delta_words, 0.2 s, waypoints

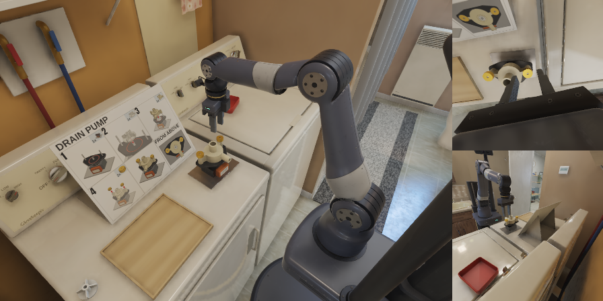R -34 588 754, -1 100 1, 46 0 89, 41. Camera 757, 0 69 73, 100 0 0

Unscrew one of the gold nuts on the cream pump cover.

R right 9 down 33 near 8 close 5
